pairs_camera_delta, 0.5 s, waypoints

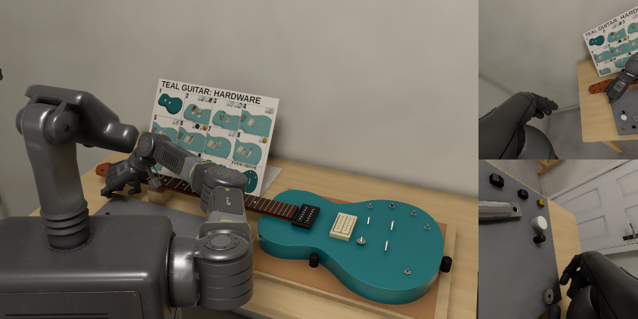R -340 105 1412, -10 57 81, -96 17 -24, 18, tips 17 24 106, 17 70 107, 7 43 74, -10 40 66, -22 39 59. L -521 -151 981, 3 86 51, -1 51 -86, 96, tips 15 12 123, 21 -106 124, 4 -106 125, -13 -107 122, -28 -104 102. Base. Camera 817, -2 -86 -51

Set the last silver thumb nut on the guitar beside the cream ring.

R: position x=+1 y=+14 z=+11 rotation rx=+0.2 ry=+0.4 rz=+0.7 grip=+1 thumb thumb_x=+0 thumb_y=+0 thumb_z=+0 index index_x=+0 index_y=+1 index_z=+0 middle middle_x=+0 middle_y=+0 middle_z=+0 ring ring_x=+0 ring_y=+0 ring_z=+0 little little_x=+0 little_y=+0 little_z=+0 | L: position x=+0 y=+0 z=+0 rotation rx=+0.0 ry=+0.0 rz=+0.1 | base forward=+0 left=+0 turn_left=+0.0
